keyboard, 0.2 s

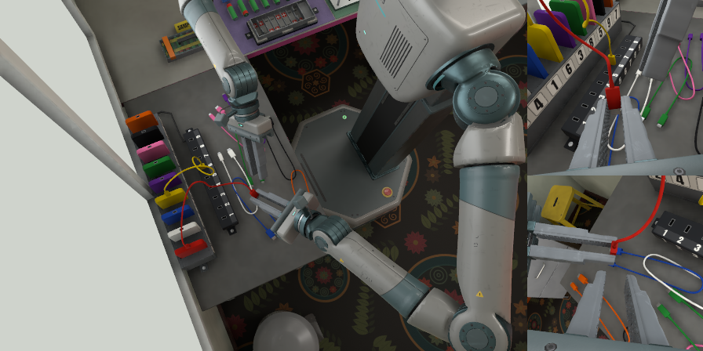R -14 1053 331, 16 75 -64, -65 57 50, 25. L -15 1080 268, -66 57 48, 59 0 81, 16. Base. Camera 1226, 0 96 29, 100 0 0

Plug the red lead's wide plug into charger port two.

R> s1 L> d1 f1 x16
